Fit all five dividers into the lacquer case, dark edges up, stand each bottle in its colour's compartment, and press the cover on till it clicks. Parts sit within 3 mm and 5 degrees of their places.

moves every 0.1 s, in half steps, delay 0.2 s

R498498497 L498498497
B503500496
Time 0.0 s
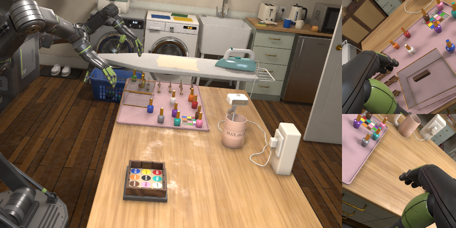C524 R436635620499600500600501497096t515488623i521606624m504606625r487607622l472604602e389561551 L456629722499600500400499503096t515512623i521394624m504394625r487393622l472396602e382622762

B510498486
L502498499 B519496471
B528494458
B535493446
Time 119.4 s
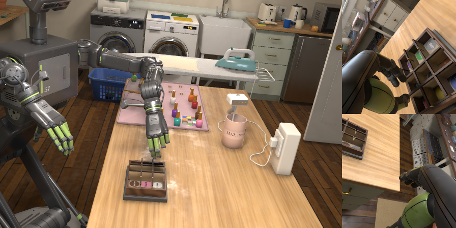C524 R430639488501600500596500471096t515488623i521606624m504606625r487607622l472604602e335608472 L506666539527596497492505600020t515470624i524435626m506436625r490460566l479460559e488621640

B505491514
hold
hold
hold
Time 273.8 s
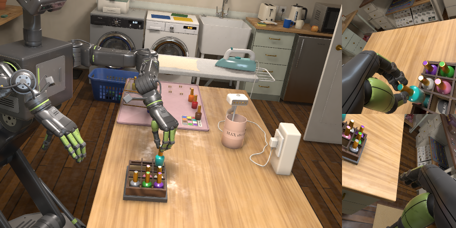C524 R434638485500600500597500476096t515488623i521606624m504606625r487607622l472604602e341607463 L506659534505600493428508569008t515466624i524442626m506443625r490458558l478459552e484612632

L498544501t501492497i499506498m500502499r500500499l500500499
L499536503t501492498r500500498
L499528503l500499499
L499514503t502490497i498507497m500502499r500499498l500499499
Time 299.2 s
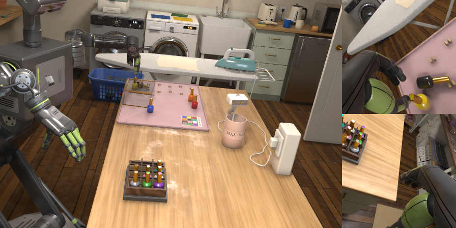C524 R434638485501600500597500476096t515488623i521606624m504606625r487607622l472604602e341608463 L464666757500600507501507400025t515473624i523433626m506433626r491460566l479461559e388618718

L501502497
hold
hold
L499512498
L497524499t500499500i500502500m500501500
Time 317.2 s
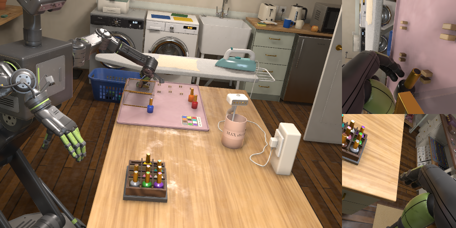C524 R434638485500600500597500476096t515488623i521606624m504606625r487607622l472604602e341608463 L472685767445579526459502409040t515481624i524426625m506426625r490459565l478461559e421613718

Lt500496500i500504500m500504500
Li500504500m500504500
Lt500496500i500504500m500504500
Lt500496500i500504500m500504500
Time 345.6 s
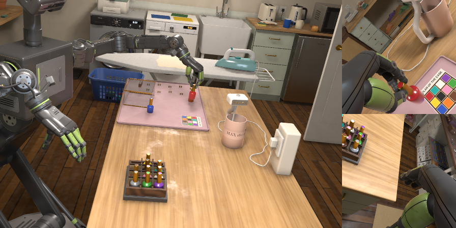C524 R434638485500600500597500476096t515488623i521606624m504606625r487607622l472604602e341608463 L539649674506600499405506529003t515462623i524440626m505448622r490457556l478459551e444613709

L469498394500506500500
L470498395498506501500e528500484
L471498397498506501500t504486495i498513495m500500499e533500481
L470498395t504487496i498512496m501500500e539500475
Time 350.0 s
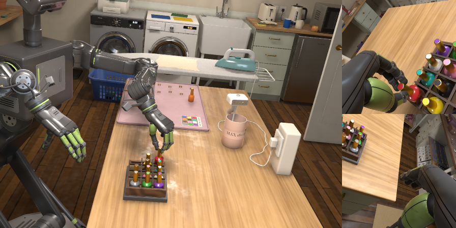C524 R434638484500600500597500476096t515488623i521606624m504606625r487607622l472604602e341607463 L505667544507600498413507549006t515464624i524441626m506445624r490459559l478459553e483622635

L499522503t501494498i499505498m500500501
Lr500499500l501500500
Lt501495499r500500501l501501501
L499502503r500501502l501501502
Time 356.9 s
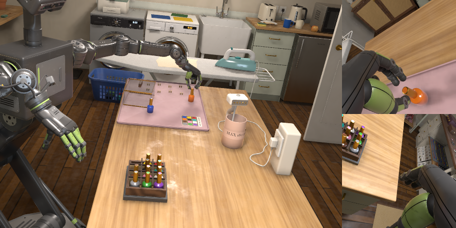C524 R434638485500600500597500476096t515488623i521606624m504606625r487607622l472604602e341607463 L545672734507600502404507473023t515472624i524434625m506434626r490460566l479461560e446617708

Lt500501500i500501500m500501500r500500501l500500501
Li500501500l500500501
Lt500498500i500503500m500504500l501500500
Li500504500m500505500
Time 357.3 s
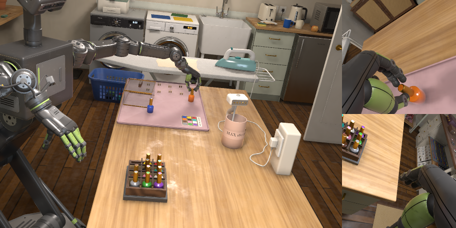C524 R434638485500600500597500476096t515488623i521606624m504606625r487607622l472604602e341607463 L545674734507600501404507473018t515469624i523436625m506436625r490460566l479461560e446618707

Li500504500m500505500l500500499
Lt500497500i500504500m500504500
Lt500497500i500504500
Li500501499m500501499r500500499
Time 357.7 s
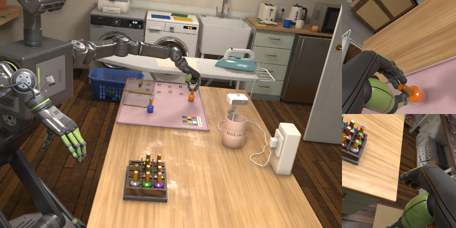C524 R434638485500600500597500476096t515488623i521606624m504606625r487607622l472604602e341607463 L545674734507600501404507473012t515467624i524440625m506441625r490460566l479461559e446617707

Lt501490497i499504498m500504498r500500497l500499498
Lt502483494i498507497m499507497l501500497
Lt502483493i498509497m499507497r500500497l501499497
L499488498t502483494i498511497m499507497r500500497l501499498
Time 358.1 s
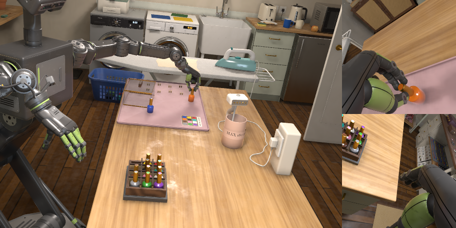C524 R434638485500600500597500476096t515488623i521606624m504606625r487607622l472604602e341607463 L545674734507600502404507473006t515464624i524440625m506445624r490460564l479461558e446617707

L497476499t502485494i498512496m500504498r500500497l501500498
L496466498t501492497i499511496m501500500r500500497l500500498
L496464498r500500497l500500498
L499476498i498510497l500500498
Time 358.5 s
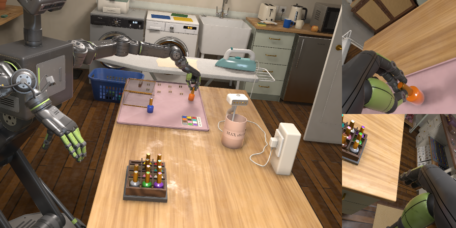C524 R434638485500600500597500476096t515488623i521606624m504606625r487607622l472604602e341607463 L545671734507600502404507473003t515462623i524439626m506448623r490460561l479460555e446617708

Lt502490497r500499497l500499498
hold
hold
L496484498i498511496r499499499l500499499
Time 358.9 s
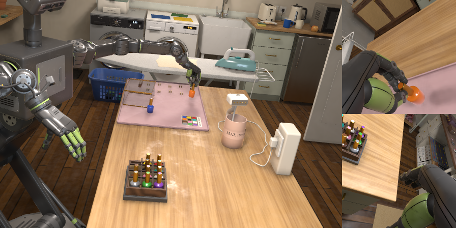C524 R434638485500600500597500476096t515488623i521606624m504606625r487607622l472604602e341607463 L545667734507600501404507473005t515463623i524440626m506447623r490459558l479460553e446616708

L497468495
L493444485500502500500
L489428469500504500500r500499499l500500499
L481426445500508500500
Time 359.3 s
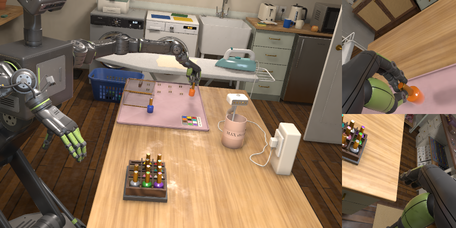C524 R434638485500600500597500476096t515488623i521606624m504606625r487607622l472604602e341607463 L545663733507600501404507473005t515463623i524440626m506447623r490458557l478458552e445615709

L475434425500512500500
L471450414500512500500t502488496i498511496m500501500r500499499
L470464405500514500500t502486496i498512496m500502500
L469476401500516500500t502485495i498513496
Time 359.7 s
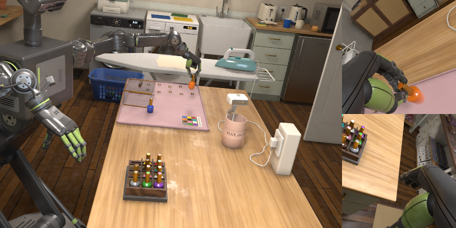C524 R434638485500600500597500476096t515488623i521606624m504606625r487607622l472604602e341607463 L541648720507600501402507480004t515463623i524440626m506447623r490458556l478458551e438612712

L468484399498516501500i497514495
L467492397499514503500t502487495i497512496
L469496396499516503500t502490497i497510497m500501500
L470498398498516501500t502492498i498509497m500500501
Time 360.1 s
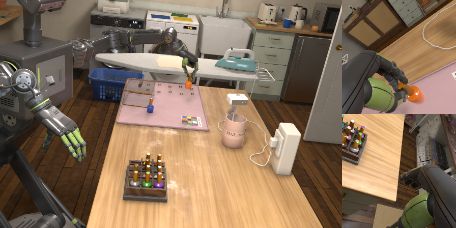C524 R434638485500600500597500476096t515488623i521606624m504606625r487607622l472604602e341607463 L534644696507600501401507492004t515463623i524440626m506448624r490457556l478458551e434611714

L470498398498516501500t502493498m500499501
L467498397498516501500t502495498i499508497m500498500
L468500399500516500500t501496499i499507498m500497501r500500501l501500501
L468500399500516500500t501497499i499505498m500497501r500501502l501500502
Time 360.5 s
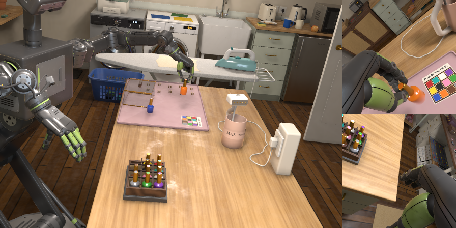C524 R434638485500600500597500476096t515488623i521606624m504606625r487607622l472604602e341607463 L528644673507600500400507504005t515464624i524440626m506447624r490457556l478458551e435611713

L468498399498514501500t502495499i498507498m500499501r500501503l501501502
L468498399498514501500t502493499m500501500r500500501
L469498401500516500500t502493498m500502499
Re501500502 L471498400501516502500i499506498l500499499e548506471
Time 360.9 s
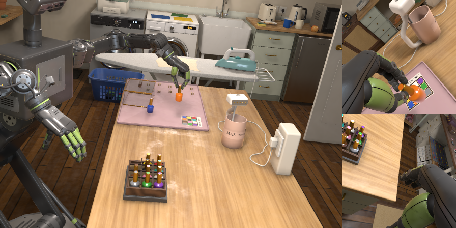C524 R434638485500600500597500476096t515488623i521606624m504606625r487607622l472604602e341607463 L522644654507600499401507513007t515465624i524441626m506445625r490458558l479459552e442613710

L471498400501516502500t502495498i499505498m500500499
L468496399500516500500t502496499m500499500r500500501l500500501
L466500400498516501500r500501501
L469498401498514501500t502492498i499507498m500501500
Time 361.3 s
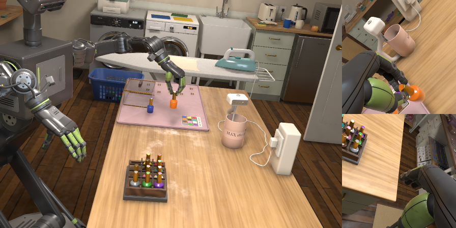C524 R434638485500600500597500476096t515488623i521606624m504606625r487607622l472604602e341607463 L514644629506600499404507527007t515465624i524441626m506445625r490458558l478458552e454615703

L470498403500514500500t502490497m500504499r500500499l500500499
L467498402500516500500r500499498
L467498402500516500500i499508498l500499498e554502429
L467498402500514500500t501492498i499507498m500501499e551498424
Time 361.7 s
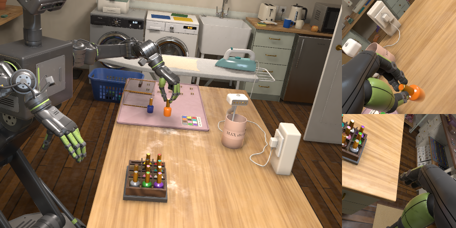C524 R434638485500600500597500476096t515488623i521606624m504606625r487607622l472604602e341607463 L509644609506600498407506536006t516465624i524441626m506446625r490458558l478459553e467618689

L469496401500514500500t501494499i499506498e548500416
L467498402500516500500t501495499i498505498m500499500r500500501l501500501e542502418
L467498402499516498500t501496499m500499501r500501502l501501502e536502412
L469498404499514498500t501497499i499504499m500498501r500501503l501501503e530500414
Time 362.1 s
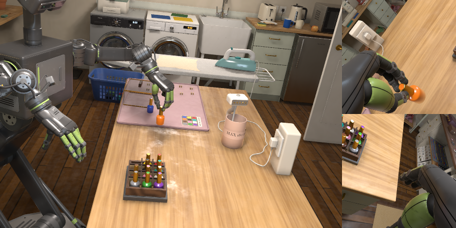C524 R434638485500600500597500476096t515488623i521606624m504606625r487607622l472604602e341608463 L502644586505600498412506547006t516465625i525442626m506447624r490457557l478458551e477617671

L469498404498514501500i499503499r500501503l500501503e524498408
L469500404498516501500t500498499r500501503l500501503e518500410
L469502404500516500500r500501503e511498407
L470500403499514498500t500497499l501501502e506496410
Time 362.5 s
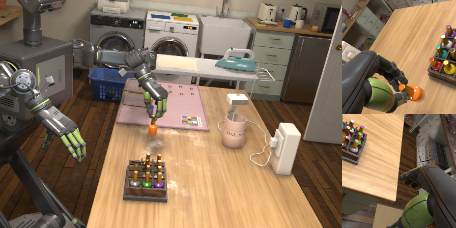C524 R434639485500600500597500476096t515488623i521606624m504606625r487607622l472604602e341608463 L496644564505600497418506556008t516466625i524441626m506445625r490459560l479459555e483617651

L470506405499514498500t501494498i500505498m500502499l500500501
L472512416499514498500t502491498i499506498m500503499r500499498l500500499
L475512425497512499500t502490497r500500497l500500498
L483518452498508501500t502489497i499506498m500503499l501499498
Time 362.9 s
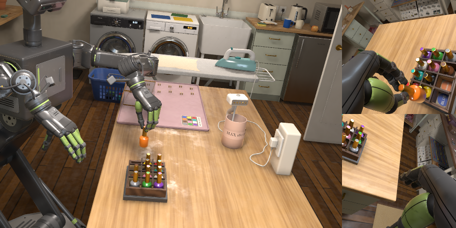C524 R434639484500600500597500476096t515488623i521606624m504606625r487607622l472604602e341608463 L489646540505600497426506566007t515465624i524442625m506446625r490459562l478460556e484617632

L492516477t502490497i499507498r499500497l501499498
L496508493t502492498i499506498l501499498
Lt501494498m499501499r500499498l500500498
L498498504t501496499i499504499m499500500r500499499l500500499
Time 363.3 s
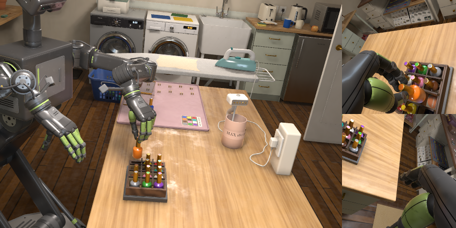C524 R434638484500600500597500476096t515488623i521606624m504606625r487607622l472604602e341608463 L486650532504600496428506569006t515465624i524441626m507446625r490459559l479459554e482619625

Lr500499500
Lr500500501l500500501
Li499505498r500500502
L500498504l500500502
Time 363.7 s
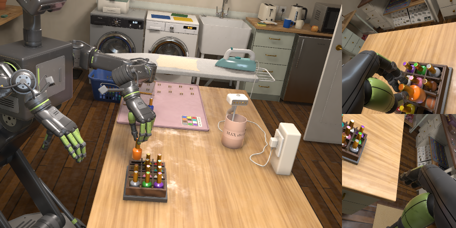C524 R434638485500600500597500476096t515488623i521606624m504606625r487607622l472604602e341608463 L486650532504600496428506569007t515465624i524441626m506446625r490458558l479459553e482619625

L500498507
hold
Lt502494499
Lm500501499l501500500
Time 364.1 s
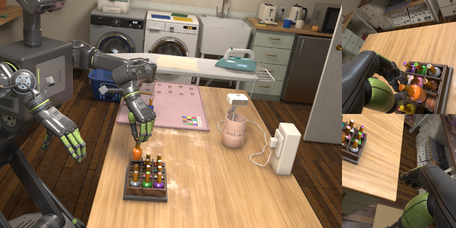C524 R434638484500600500597500476096t515488623i521606624m504606625r487607622l472604602e341608463 L486650533504600496428506569007t515465624i524442625m506446625r490458560l478459555e482619626

Ll501500499
L499502503
L499512503502502499500t502495499
L500526504
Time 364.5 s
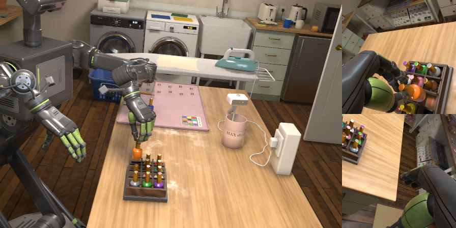C524 R434638484500600500597500476096t515488623i521606624m504606625r487607622l472604602e341608463 L486650533504600496428506569006t516465625i524441626m506446624r490458560l479459554e482620626

L500540504503500501500t502496499i499504499m501499501l500500501
L499546503r500500501
L499540503t501497499r500501501l500501501e497518499
L498538504t500498499i499504499r500501502l500501501e497514499
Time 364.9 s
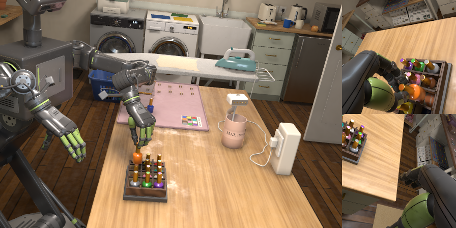C524 R434638485500600500597500476096t515488623i521606624m504606625r487607622l472604602e341608463 L487659533504600498428504570007t516465625i524441626m506446625r490458560l479459555e482624626

L499538503i499503499l501501502e498518504
L499538503r500500502
L499532503
L499520503t501495499i499504499m500501499
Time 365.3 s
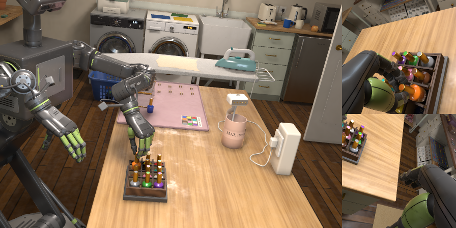C524 R434639485500600500597500476096t515488623i521606624m504606625r487607622l472604602e341608463 L487667533504600498428504570008t516466625i524441626m507446625r490459562l479461556e482628627

L499508503t501494499r500500499l500500499
Lm499502499r500500498
Ll500499498
Lt501496499m500501500
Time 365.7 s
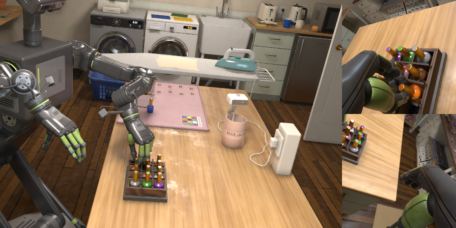C524 R434638485500600500597500476096t515488623i521606624m504606625r487607622l472604602e341608463 L487670533504600498428505570006t516465625i524441626m506447624r490459561l479460555e481630627

L499500503t500498499i500502499
Lt500499500i500501500m501499500r500500501l500501501
Lt500502500i500498500m500497500l500501501
Lt500504500i500496500m500495500
Lt500507500i500493500m500490501r500500501l500500501
L498498501500500500500t500505500i500495500r500500502l500500502
Lt500502500i499498500
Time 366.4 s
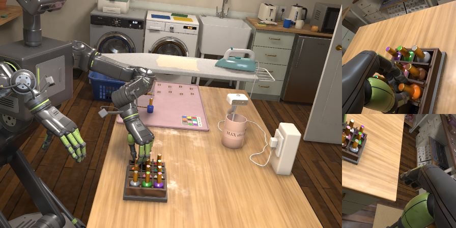C524 R434639484500600500597500476096t515488623i521606624m504606625r487607622l472604602e341608463 L487671533504600498428504570015t516469625i524437626m506441625r490459562l478461556e481630627

Lr500500502
L499490503r500500502l501500502
L499480503i500501500
L499468510
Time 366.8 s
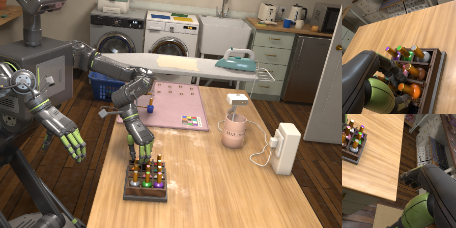C524 R434639484500600500597500476096t515488623i521606624m504606625r487607622l472604602e341608463 L487671533504600498428504570021t516471625i523435626m507436625r490459564l478461558e481630627

L501456523r500501501
L503456548t499502500i500498500m500497500
L505468578
L505482599e505488592
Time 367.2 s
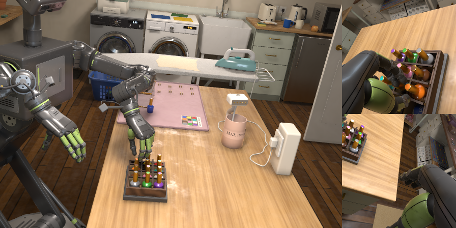C524 R434639484500600500597500476096t515488623i521606624m504606625r487607622l472604602e341608463 L487662538504600498428505570021t515471625i523435626m507435625r490460566l479461559e483626632

L506488605
L506494605
L505498604500500500500
L505498604
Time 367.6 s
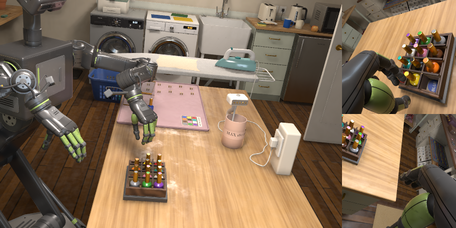C524 R434638485500600500597500476096t515488623i521606624m504606625r487607622l472604602e341607463 L488660558505600498428505569025t515473625i523433626m507433625r490460566l479461559e482625654

L506498605
L506498605e454484606
L505498604e445478610
L505498604498500501500
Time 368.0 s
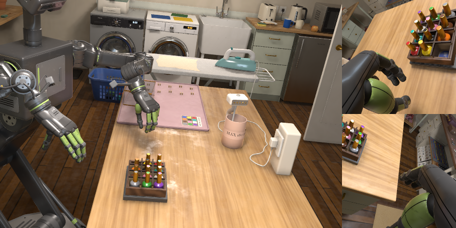C524 R434639485500600500597500476096t515488623i521606624m504606625r487607622l472604602e341608463 L490659583505600497428505569025t515473625i523433626m507433625r490460566l479461559e474623678

L505498604
L502498603
L502500603500500500500
L502498603
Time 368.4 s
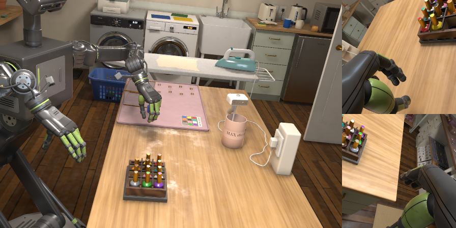C524 R434638485500600500597500476096t515488623i521606624m504606625r487607622l472604602e341608463 L491659606505600497428506569025t515473625i523433626m507433625r490460566l479461559e457619700

L502498603
L502498603
L502500603500500500500
L501500602
